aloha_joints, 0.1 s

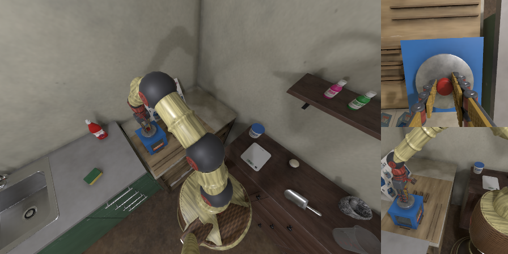R joints -1 23 31 81 0 45 3, 655 14 246, 1 0 -100, 3 100 0, 28. Torso joints 368. Base. Camera 34 143 1030, 43 -39 -81, -67 -75 0
[-0.021, 0.396, 0.534, 1.413, 0.000, 0.783, 0.050, 0.21, 0.368, 0.000, 0.000, 0.000]

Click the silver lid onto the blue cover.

[-0.020, 0.397, 0.535, 1.413, 0.000, 0.782, 0.050, 0.12, 0.368, 0.000, 0.000, 0.000]
